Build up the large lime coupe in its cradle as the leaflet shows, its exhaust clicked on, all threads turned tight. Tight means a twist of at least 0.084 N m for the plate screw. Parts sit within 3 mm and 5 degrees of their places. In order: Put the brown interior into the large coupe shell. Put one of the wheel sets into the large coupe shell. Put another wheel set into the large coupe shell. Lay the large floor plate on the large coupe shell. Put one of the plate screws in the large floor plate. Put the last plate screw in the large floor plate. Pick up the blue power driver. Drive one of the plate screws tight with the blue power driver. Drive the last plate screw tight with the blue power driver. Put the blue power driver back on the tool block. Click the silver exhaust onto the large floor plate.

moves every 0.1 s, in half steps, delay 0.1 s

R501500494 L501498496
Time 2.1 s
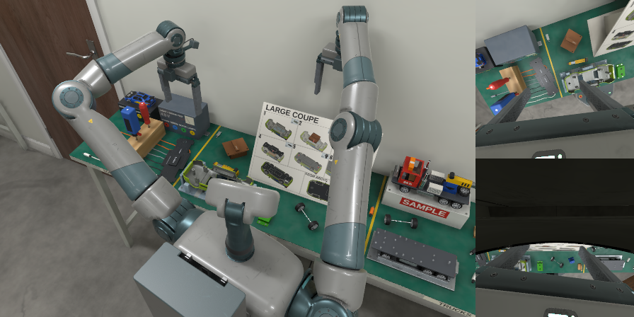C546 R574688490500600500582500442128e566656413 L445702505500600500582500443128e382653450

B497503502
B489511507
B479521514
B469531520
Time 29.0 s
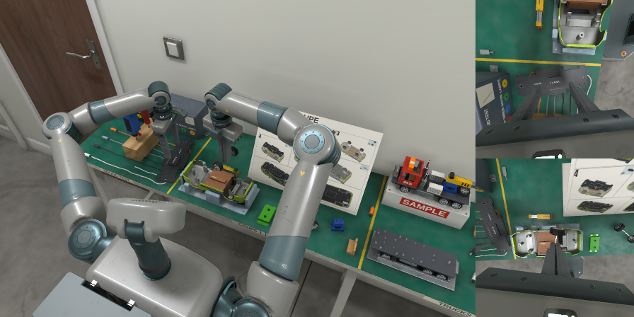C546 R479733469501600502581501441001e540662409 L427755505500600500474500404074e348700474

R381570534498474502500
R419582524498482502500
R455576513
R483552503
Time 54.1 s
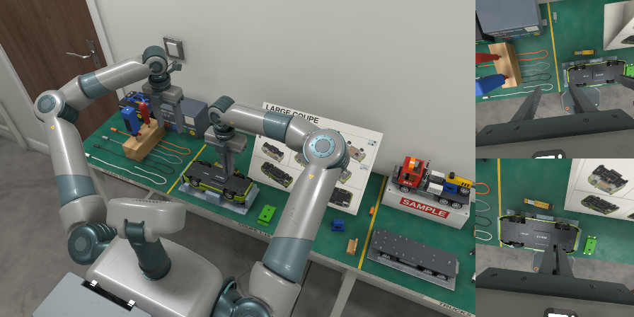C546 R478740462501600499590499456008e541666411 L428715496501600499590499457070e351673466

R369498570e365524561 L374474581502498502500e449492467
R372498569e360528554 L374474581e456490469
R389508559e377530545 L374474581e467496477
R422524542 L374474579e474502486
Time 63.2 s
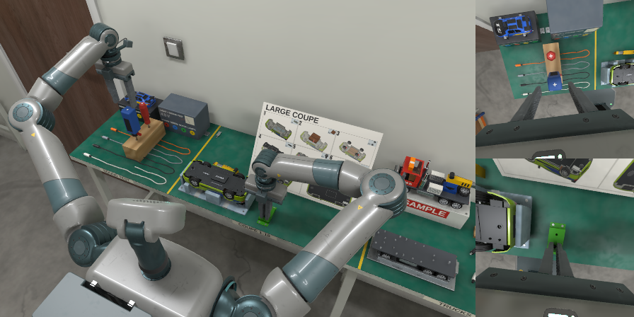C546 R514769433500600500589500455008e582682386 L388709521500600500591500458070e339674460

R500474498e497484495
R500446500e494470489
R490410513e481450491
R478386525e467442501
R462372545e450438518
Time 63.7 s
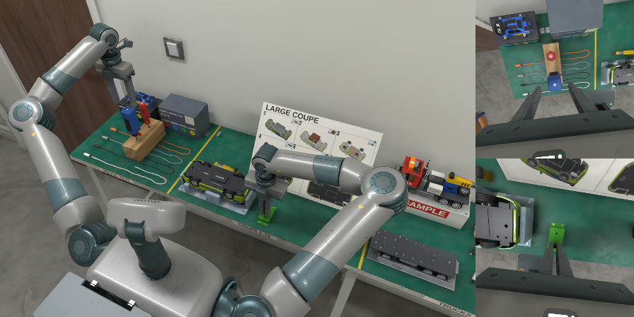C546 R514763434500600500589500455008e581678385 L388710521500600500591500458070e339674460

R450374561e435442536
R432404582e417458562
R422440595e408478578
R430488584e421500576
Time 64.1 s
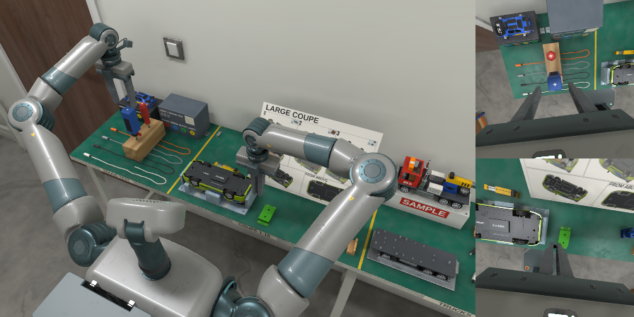C546 R507743443500600500589500455008e572668389 L388709521500600500591500458070e339674460

R450518559e446514560
R475526530e474516534
hold
hold
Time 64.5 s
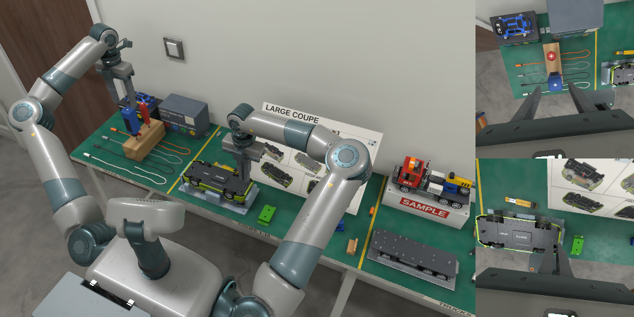C546 R497743454500600499589500455008e562668399 L388710522500600500591500458070e339674460

hold
hold
hold
hold
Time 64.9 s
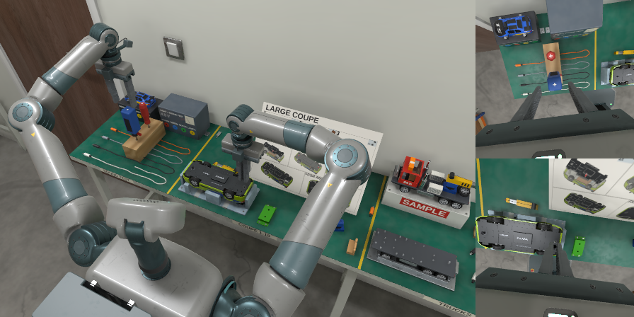C546 R497744455500600500589500455008e561668400 L388709521500600500591500458070e339674460

hold
R501502496
R501506496
R501510496
R501512496
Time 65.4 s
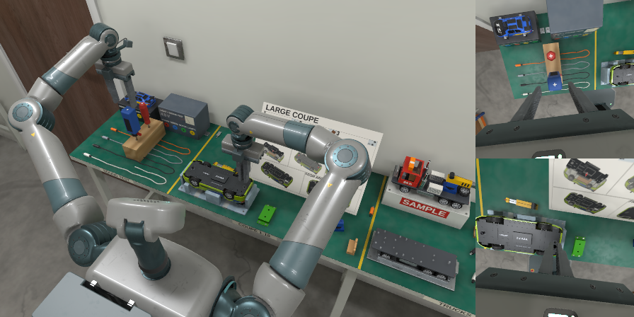C546 R497745455500600500589500455008e561669400 L388709521500600500591500458070e339674460

R501514496
R501514496
R501514496
R501514496
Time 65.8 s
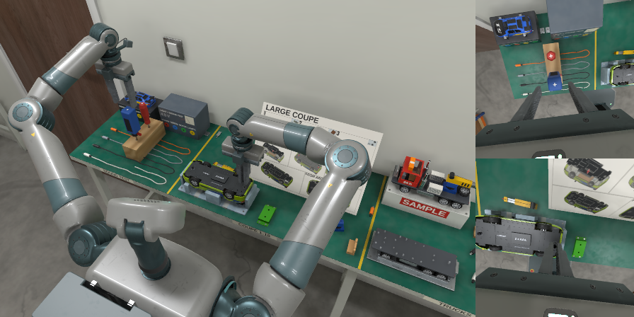C546 R497747455500600500589500455008e562670400 L388709521500600500591500458070e339674460

R501514496
R503512496
R503512496
R501512496
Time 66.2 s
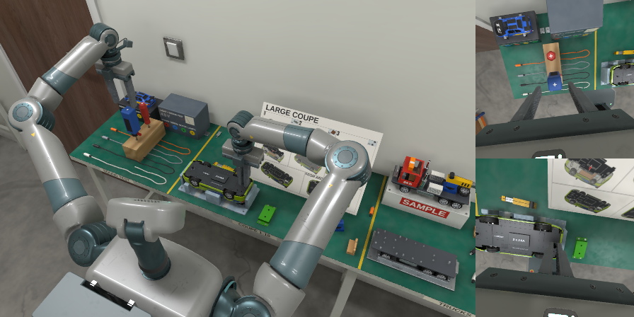C546 R497750454500600500589500455008e562671401 L388709521500600500591500458070e339674460

R500514498
R500514498
R500514498
R500510498
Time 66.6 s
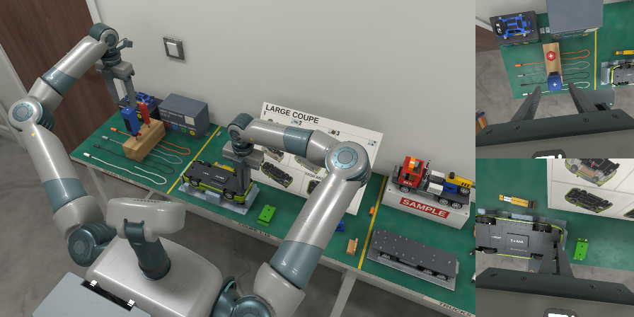C546 R497752454500600500589500455008e563673401 L388709521500600500591500458070e339674460

hold
R500498498
hold
hold
hold
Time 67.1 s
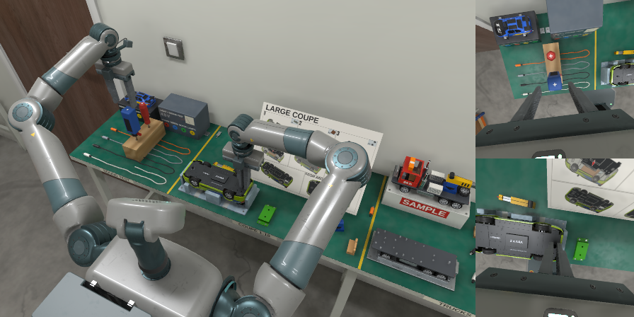C546 R497752454500600500589500455008e563673402 L388710521500600500591500458070e339674460

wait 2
L501522496500502500497
L501550496500504500500
L500580498
L500596498
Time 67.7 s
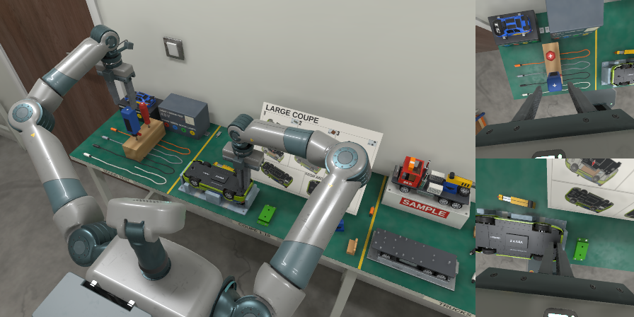C546 R497752454500600500589500455008e563673402 L388712521500600500590500457067e338675460

L500604498500502500500e475546504
L501604496e475544502
L501588496e480536501
L501568496
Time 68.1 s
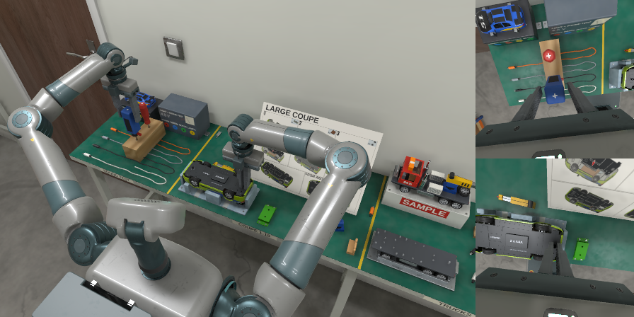C546 R497752454500600500589500455008e563673402 L388729522499600500590500456067e334683460

L500538498
L501518496
hold
hold
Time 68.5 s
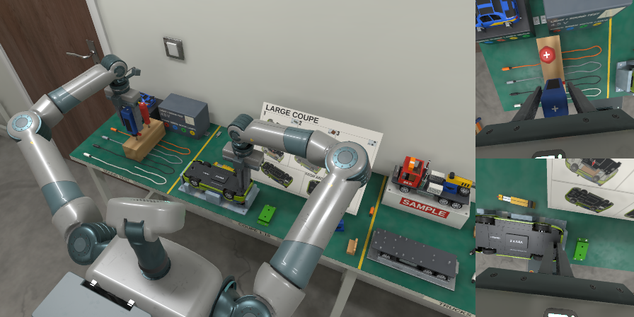C546 R497752454500600500589500455008e563673402 L388738521500600499590500456067e331687460

hold
L502496498502500500460
L502496498502500500460
L500496498500500500460
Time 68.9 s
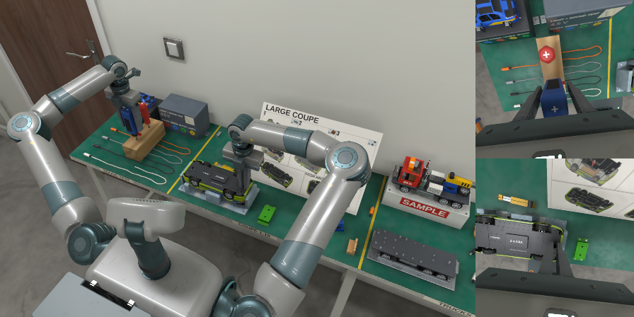C546 R497752454500600500589500455008e563673402 L388738521500600500590500456042e331687460

L501496496500500500460
L501496496500500500490
L501496496500500500490
L501496496500500498490
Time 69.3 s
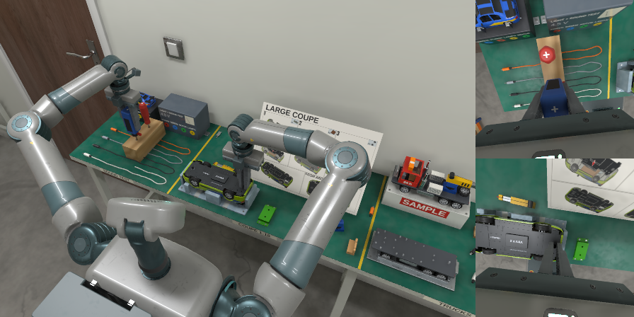C546 R497752454500600500589500455008e563673402 L388738521499600500590501456042e331687460

hold
hold
hold
hold
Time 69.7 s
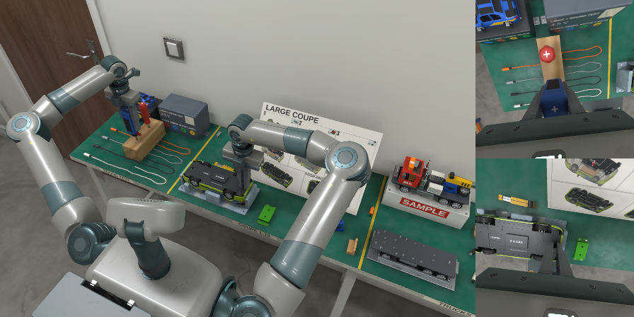C546 R497752454500600500589500455008e563673402 L388738521500600500590500456042e331687460

hold
L502470498
L502438498
L502396498500500500500
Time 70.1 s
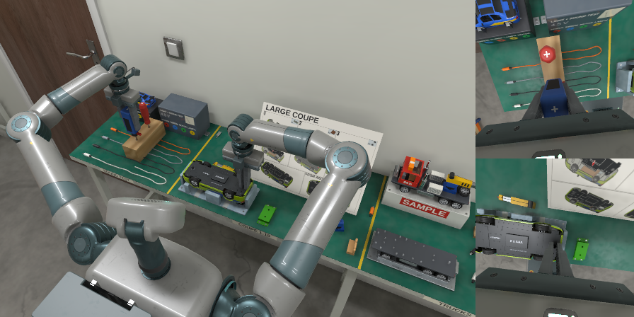C546 R497752454500600500589500455008e563673402 L388737521500600500590500456042e331687460

L504374499e538440500
L506378503
L509398508
L507434509
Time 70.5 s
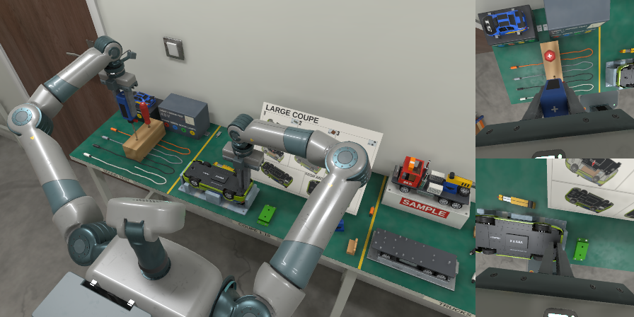C546 R497752454500600500589500455008e563673402 L389717522500600500590500455042e337677460

hold
hold
hold
L501494496
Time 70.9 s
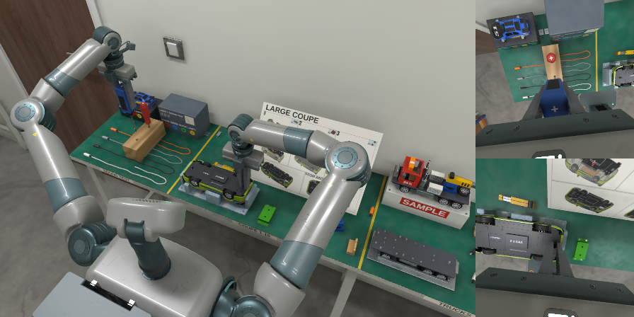C546 R497752454500600500589500455008e563673402 L389713523500600500590500456042e340675461

hold
hold
R501498496500498500540
R501498496500498500540
R501498496500500500540
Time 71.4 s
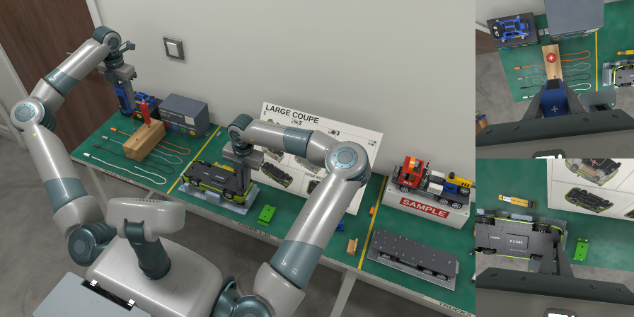C546 R497752454500600500590500456038e563673402 L389713523500600500590500456042e339675461

R500498498500500500522
hold
hold
R503486496 L512496488
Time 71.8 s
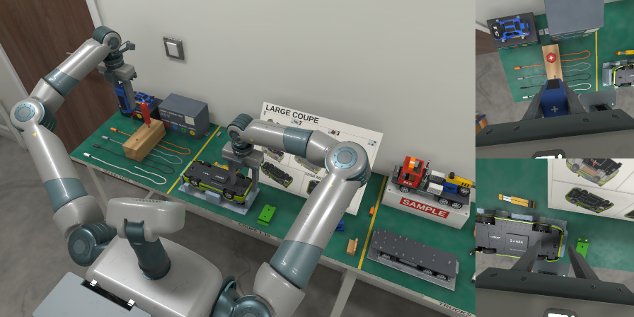C546 R497752454500600500590500456070e562673402 L389713523500600500590500456042e339675461

R503464494 L533494473
R523446481 L564492454
R555442460 L594490432e524480504
R587448437 L615490417e534472505
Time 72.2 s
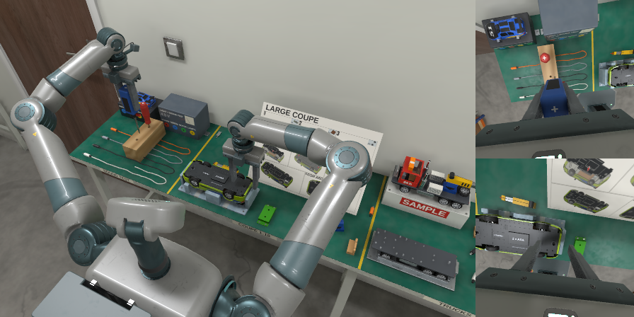C546 R498747453500600500590500456070e563671400 L395713519500600500590500456042e340675461

R612456421 L626488407e541468507
R621462412 L629488405e549466510
R622464410 L629490405e559462511
R622466410 L629490405e567460511
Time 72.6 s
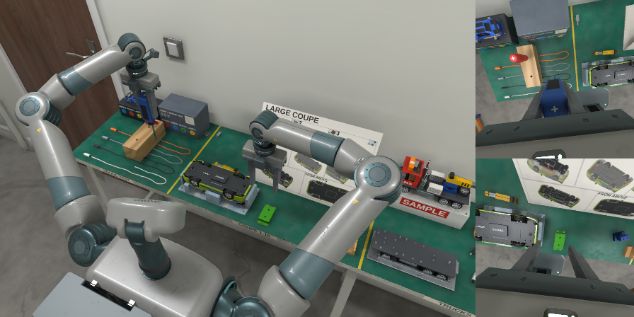C546 R516740442500600501590500456070e576669386 L415712505499600501590501456042e345670461

R624466410 L631490405e575458510
R624468410 L631490405e582456507
R624468410 L631490405e588456506
R610472418 L613494417e582462505
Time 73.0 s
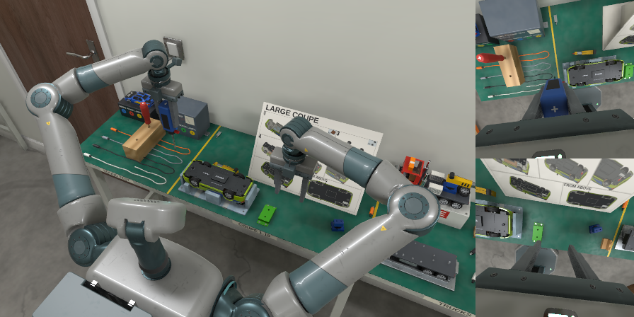C546 R538734426500600501590500456070e592672360 L438711489499600500590501456042e360661463

R590476433 L587504435e566474505
R560482453 L555508458
L528506478
R512494490 L509502491
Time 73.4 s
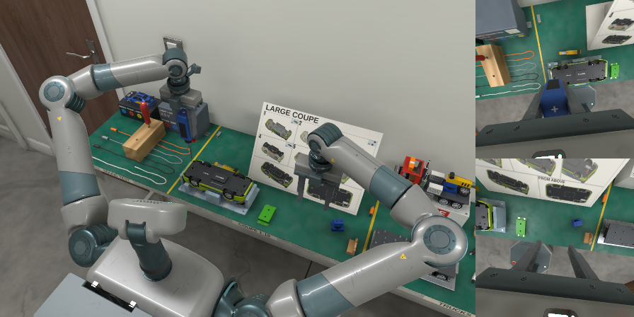C546 R550731417500600500590501456070e597675347 L450712481499600500590501456042e368657463

hold
R500498498500500500500
hold
hold
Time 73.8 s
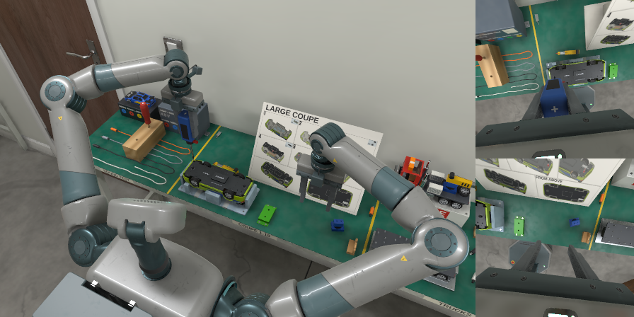C546 R551731417500600500590500456070e598676347 L451712481500600500590500456042e368658463

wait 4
R496498499 L496496499
hold
hold
hold
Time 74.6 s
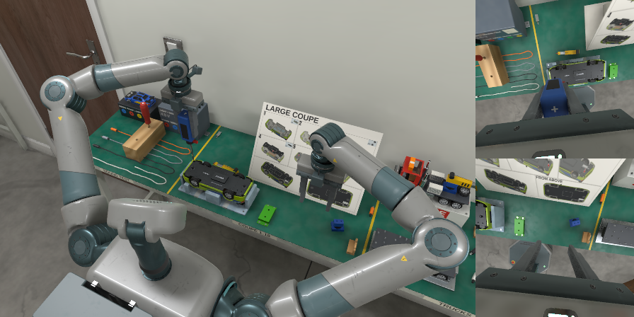C546 R551731417500600500590500456070e598676347 L450712481500600500590500456042e368658463

hold
L494510487
L489522480
L487532480
L490530486
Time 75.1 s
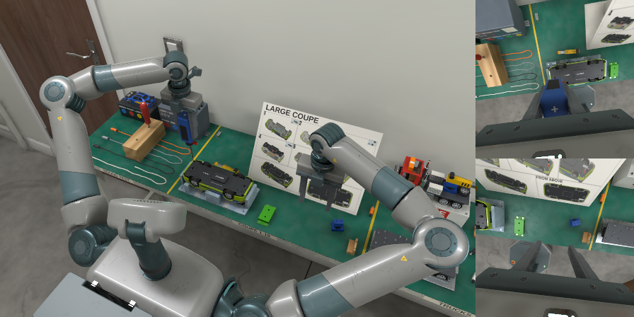C546 R551731417500600500590500456070e598676347 L450714480500600500590500456042e367658463

L495520493
L499508496
hold
hold
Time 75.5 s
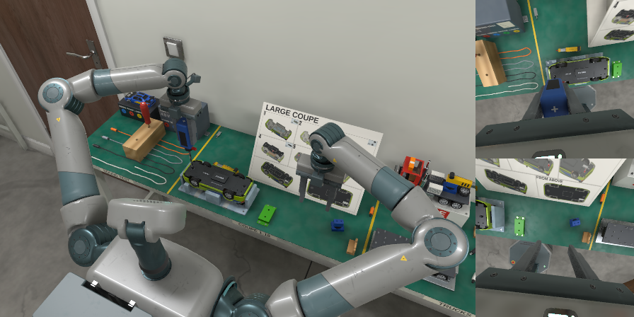C546 R551731417500600500590500456070e598676347 L449718478500600500590500456042e365660464

hold
L498502498
L498506498
L498510498
L498512498
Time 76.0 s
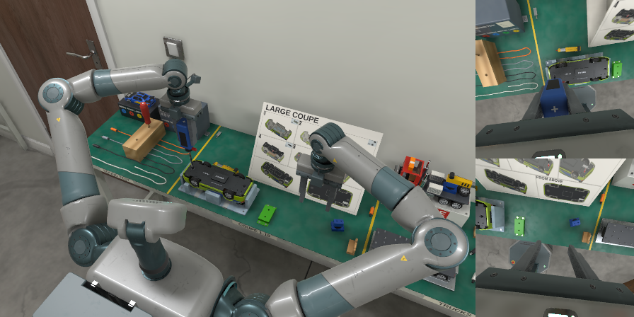C546 R551731417500600500590500456070e598676347 L449719478500600500590500456042e365661464

L498514498
L498512498
R498500500 L498510500
hold
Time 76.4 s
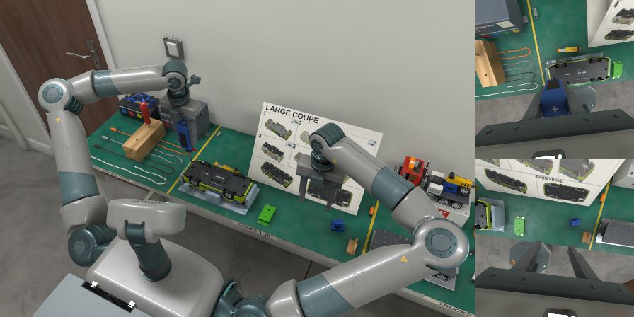C546 R551731417500600500590500456070e598676347 L449719478500600501590500456042e365661464

L498508500
hold
hold
hold
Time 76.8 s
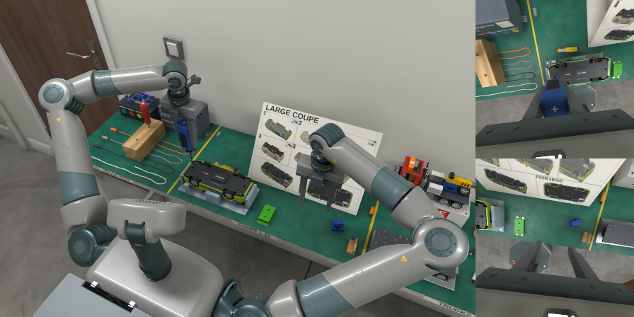C546 R551731417500600500590500456070e598676347 L449719478500600500590500456042e365661465

L498508500
hold
L498508498
hold
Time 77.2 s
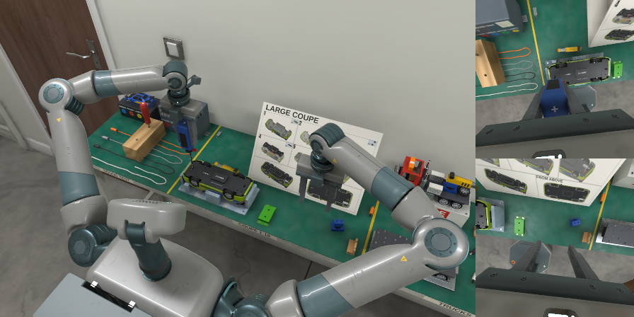C546 R551731417500600500590500456070e598676347 L449720478500600500590500456042e365661465

hold
L498508500
hold
L498508500
